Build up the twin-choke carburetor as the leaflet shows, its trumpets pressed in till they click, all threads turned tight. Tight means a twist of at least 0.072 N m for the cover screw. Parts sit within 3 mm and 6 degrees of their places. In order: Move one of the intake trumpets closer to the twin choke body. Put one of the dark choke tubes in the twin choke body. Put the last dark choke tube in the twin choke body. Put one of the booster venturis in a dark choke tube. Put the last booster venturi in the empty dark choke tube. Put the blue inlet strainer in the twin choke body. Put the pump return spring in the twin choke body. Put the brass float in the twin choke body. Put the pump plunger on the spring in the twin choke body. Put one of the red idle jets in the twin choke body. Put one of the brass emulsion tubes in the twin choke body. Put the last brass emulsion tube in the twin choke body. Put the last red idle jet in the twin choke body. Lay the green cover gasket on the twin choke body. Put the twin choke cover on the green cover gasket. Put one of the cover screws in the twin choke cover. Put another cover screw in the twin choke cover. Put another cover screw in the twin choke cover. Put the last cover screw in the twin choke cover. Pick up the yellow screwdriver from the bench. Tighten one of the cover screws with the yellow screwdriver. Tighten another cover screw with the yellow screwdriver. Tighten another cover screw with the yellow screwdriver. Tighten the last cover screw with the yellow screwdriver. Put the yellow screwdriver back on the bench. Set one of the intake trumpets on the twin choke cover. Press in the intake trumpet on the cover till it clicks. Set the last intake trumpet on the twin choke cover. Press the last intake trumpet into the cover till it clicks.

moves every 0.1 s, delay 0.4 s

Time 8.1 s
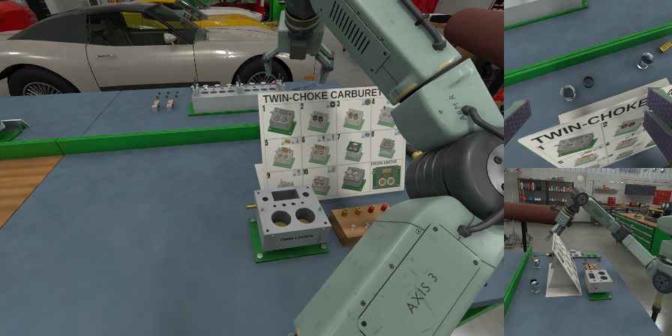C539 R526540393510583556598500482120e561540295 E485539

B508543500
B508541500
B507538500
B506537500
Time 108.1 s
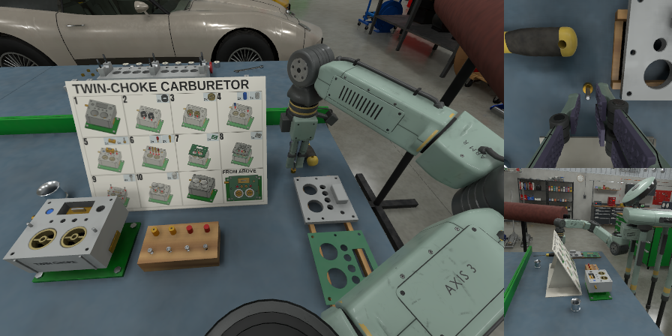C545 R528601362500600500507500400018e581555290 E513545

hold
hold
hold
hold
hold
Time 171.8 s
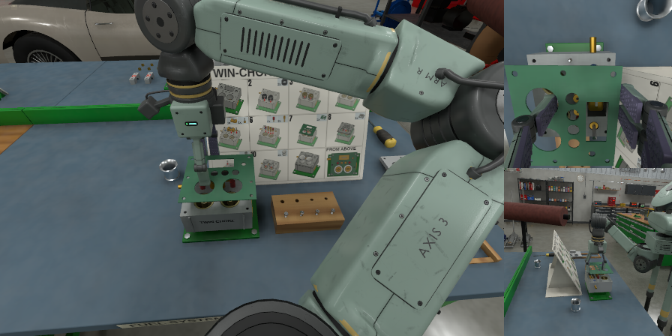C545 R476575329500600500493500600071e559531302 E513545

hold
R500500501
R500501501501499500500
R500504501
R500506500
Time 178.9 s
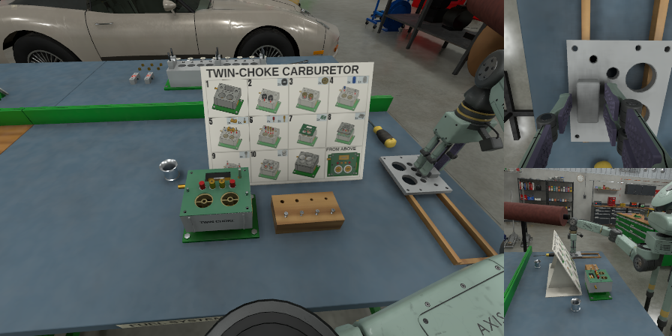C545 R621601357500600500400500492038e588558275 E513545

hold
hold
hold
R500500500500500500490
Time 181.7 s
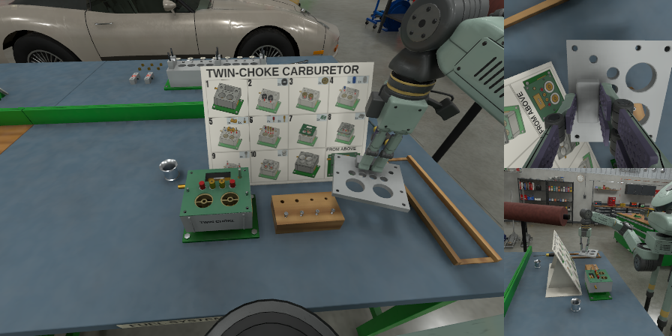C545 R561576337501600500477500403026e588545255 E513545

R445490498e487487527
R445492498
R445495498
R444496498
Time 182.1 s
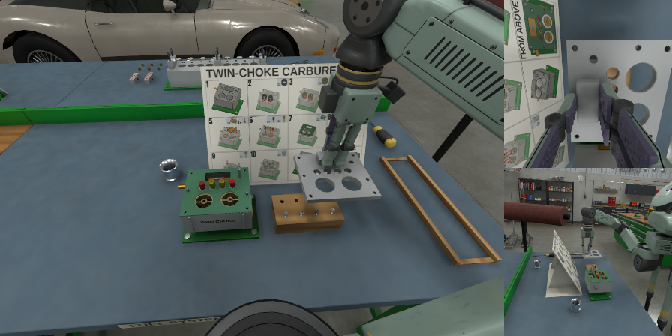C545 R538572336500600500508500400026e585542264 E513545

R445497498e479489533
R447498498e479499541
R451499498e478500538
R455500499e477500535
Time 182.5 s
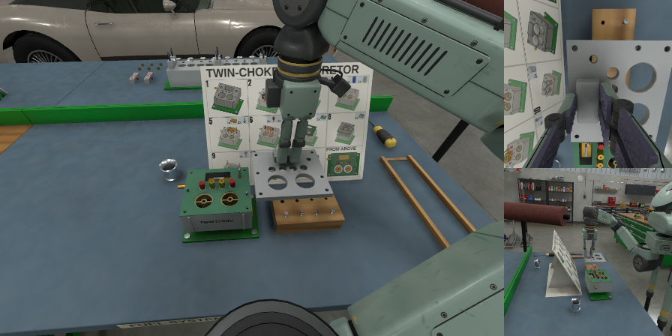C545 R512569334500600500508500400026e577534278 E513545

R464501499e480504531
R471502499e484503524
R481504499
R489505500
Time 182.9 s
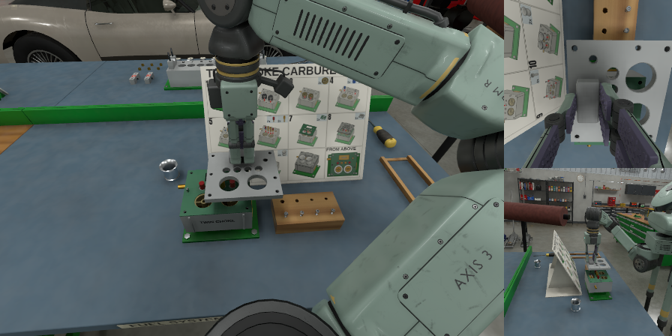C545 R490569333500600500508500400026e567533294 E513545

R495503500
hold
R500499500
hold
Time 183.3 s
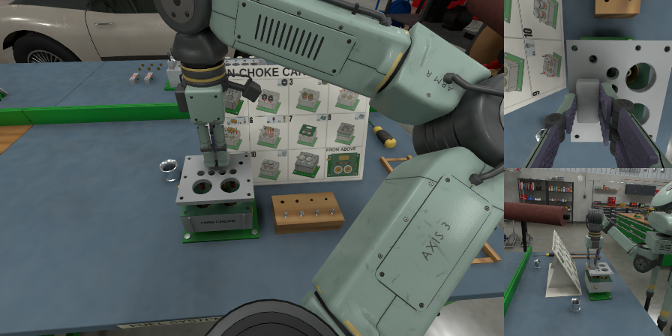C545 R482570333500600500508500400026e563534300 E513545

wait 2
R501500500
R501501500499499499500
R501502500
R500504500
R500506500
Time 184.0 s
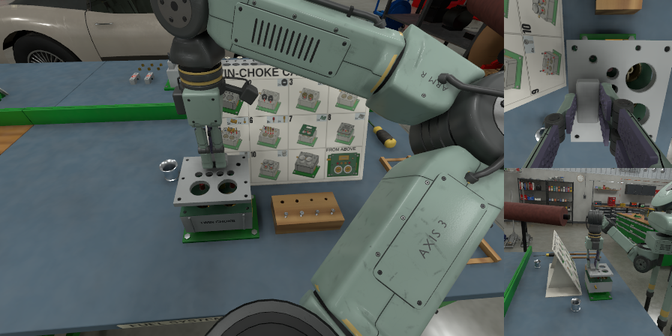C545 R481571333500600500508500400026e562534301 E513545

R500506500
R500506500
R500506500
R500507500
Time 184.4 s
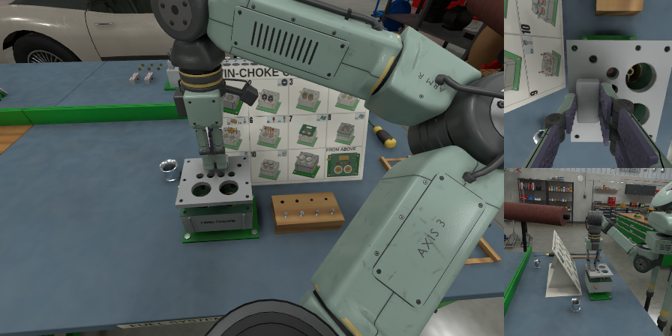C545 R481573333501600500509500400026e562535302 E513545

R500506500
R500505500
R500505500e501500498
hold
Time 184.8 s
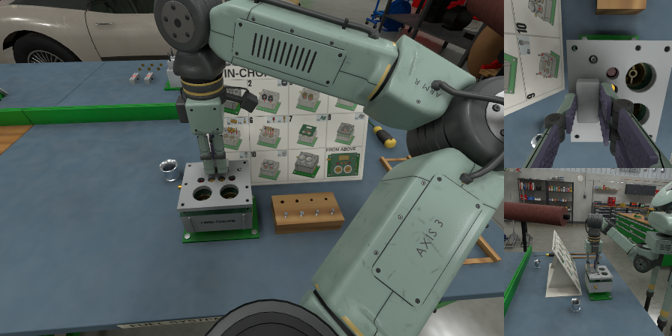C545 R481576333501600500509499400026e563537302 E513545

hold
hold
R500500500500500500512
hold
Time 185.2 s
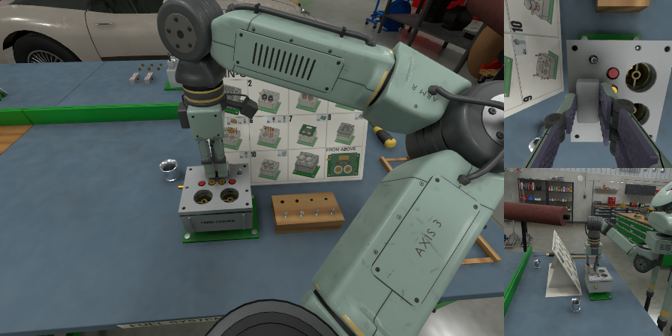C545 R481579333501600499508499400026e563537302 E513545

hold
hold
R501499500500500500480
R502492499500499500500
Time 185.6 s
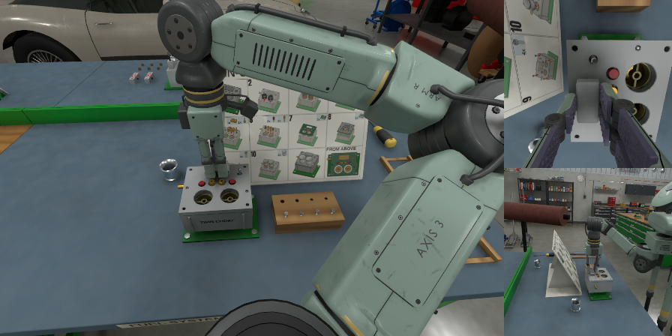C545 R481579333501600500508500400029e563537302 E513545

R505484497500497500500
R515484493500492500500
R527490487500488500500e519510485
R537497482500484500500e528519479
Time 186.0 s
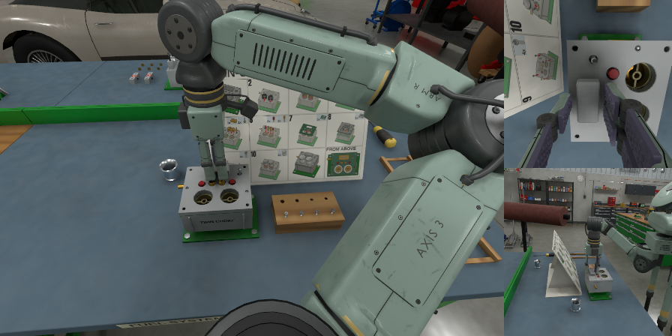C545 R481578333500600500508500400035e563537302 E513545

R543501479500481500500e532519469
R546506479500479500500e533517459
R544511480499480500500e529510452
R539520481499480499500e525505447
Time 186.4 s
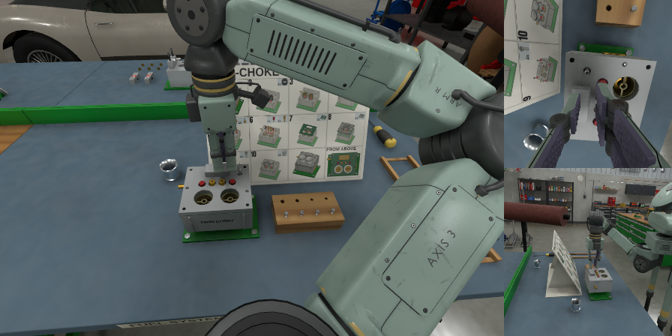C545 R490573329500600500522500402018e571541296 E513545

R531528484499481499500e519503451
R522532489500483500500e514512467
R513530494500487500500e510513480
R507524497500491500500e504503485
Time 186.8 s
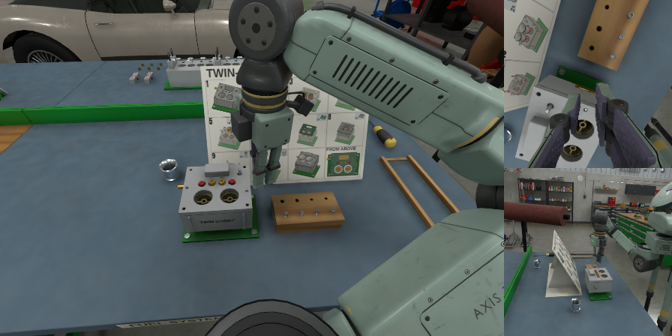C545 R509576321500600500549500413018e584546276 E513545

R503516499500495500500e501499490
R501508500500498500500
R500503500
R500500500
